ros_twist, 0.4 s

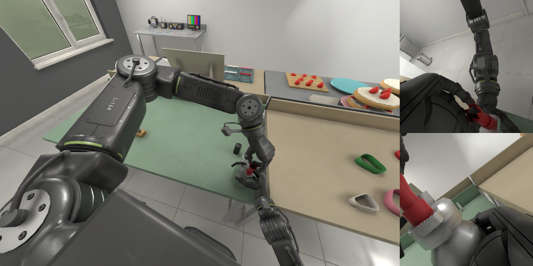R 421 -15 882, 34 92 -20, 94 -34 2, 66, tips 13 0 104, 19 78 105, 5 79 106, -9 80 102, -21 76 91. L 397 -27 999, 0 0 -100, 43 91 0, 8, tips 12 -28 103, 22 -61 106, 4 -38 99, -8 -35 48, -19 -34 43. Base. Head 27 48. Camera 123 35 1399, 59 30 -75, 45 -89 0

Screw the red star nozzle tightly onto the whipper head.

right_twist: {linear: {x: 0.000, y: 0.000, z: 0.000}, angular: {x: 0.00, y: 0.00, z: 0.00}}
right_gripper: {position: 0.051}
right_thumb: {thumb_x: 0.000, thumb_y: 0.000, thumb_z: 0.000}
right_index: {index_x: 0.000, index_y: 0.000, index_z: 0.000}
right_middle: {middle_x: 0.000, middle_y: 0.000, middle_z: 0.000}
right_ring: {ring_x: 0.000, ring_y: 0.000, ring_z: 0.000}
right_little: {little_x: 0.000, little_y: 0.000, little_z: 0.000}
left_twist: {linear: {x: 0.002, y: 0.000, z: 0.000}, angular: {x: -0.01, y: 0.00, z: 1.31}}
left_gripper: {position: 0.015}
left_thumb: {thumb_x: 0.000, thumb_y: 0.009, thumb_z: 0.002}
left_index: {index_x: -0.005, index_y: 0.020, index_z: -0.003}
left_middle: {middle_x: 0.002, middle_y: -0.028, middle_z: 0.014}
left_ring: {ring_x: 0.000, ring_y: 0.005, ring_z: 0.021}
left_little: {little_x: 0.002, little_y: 0.002, little_z: 0.018}
cmd_vel: {linear: {x: 0.000, y: 0.000}, angular: {z: 0.000}}
head: {pan: 0.00, tilt: 0.00}
